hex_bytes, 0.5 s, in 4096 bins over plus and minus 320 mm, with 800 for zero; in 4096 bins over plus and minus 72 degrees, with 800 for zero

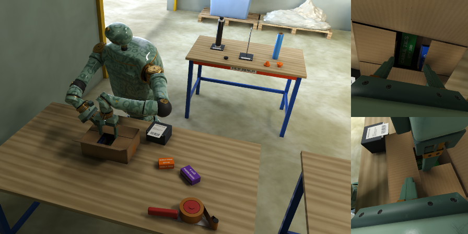R -369 1029 1382, 64 75 -17, -27 1 -96, 0. L -312 1030 1314, 0 100 0, -96 0 28, 77. Base. Camera 1149, 3 57 82, 100 -5 0

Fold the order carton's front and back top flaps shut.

800800800800800800FFFA0A77C62E7ED8087E872E800800800
